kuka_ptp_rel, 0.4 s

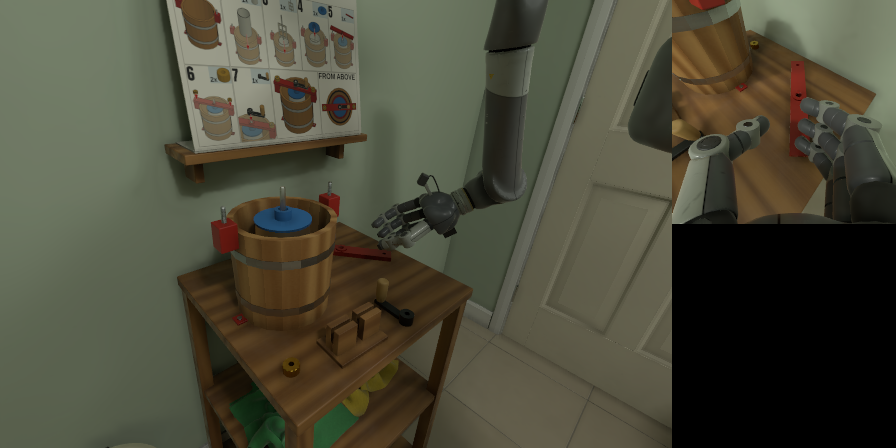R joints 14 80 -13 101 86 81 -106, 584 -14 75, 50 66 -56, 78 -63 -4, 38, tips 0 -32 175, 30 29 178, 0 30 178, -30 28 178. Torso joints 896. Base. Camera 56 491 438, 75 -51 -42, -54 -84 5

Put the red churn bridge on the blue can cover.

PTP_REL {A1 -5.73, A2 -3.57, A3 -2.40, A4 2.07, A5 4.31, A6 -6.81, A7 6.39}
GRIP(39.0)
SET_index({index_x 0.0, index_y 0.9, index_z 0.1})
SET_middle({middle_x 0.0, middle_y 1.3, middle_z 0.0})
SET_ring({ring_x 0.0, ring_y 2.3, ring_z -0.1})
